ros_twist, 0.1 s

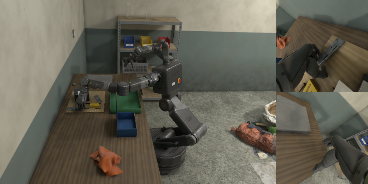R 468 52 142, 0 0 -100, 100 0 0, 96, tips 15 -12 123, 21 106 124, 4 106 125, -13 107 122, -28 104 102. L 348 781 13, 4 -8 -100, 41 -91 9, 26, tips 16 -18 107, 16 -75 107, 6 -43 74, -9 -40 66, -21 -39 60. Base. Camera -931 1708 967, 54 -71 -46, -78 -63 4

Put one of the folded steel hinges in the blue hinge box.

right_twist: {linear: {x: 0.000, y: 0.000, z: 0.000}, angular: {x: 0.00, y: 0.00, z: 0.00}}
right_gripper: {position: 0.096}
right_thumb: {thumb_x: 0.000, thumb_y: 0.000, thumb_z: 0.000}
right_index: {index_x: 0.000, index_y: 0.000, index_z: 0.000}
right_middle: {middle_x: 0.000, middle_y: 0.000, middle_z: 0.000}
right_ring: {ring_x: 0.000, ring_y: 0.000, ring_z: 0.000}
right_little: {little_x: 0.000, little_y: 0.000, little_z: 0.000}
left_twist: {linear: {x: 0.036, y: 0.043, z: 0.019}, angular: {x: 0.12, y: 0.05, z: 0.26}}
left_gripper: {position: 0.029}
left_thumb: {thumb_x: -0.003, thumb_y: 0.014, thumb_z: 0.004}
left_index: {index_x: -0.005, index_y: -0.015, index_z: 0.000}
left_middle: {middle_x: 0.000, middle_y: 0.000, middle_z: 0.000}
left_ring: {ring_x: 0.000, ring_y: 0.000, ring_z: 0.000}
left_little: {little_x: 0.000, little_y: 0.000, little_z: 0.000}
cmd_vel: {linear: {x: 0.000, y: 0.000}, angular: {z: 0.00}}
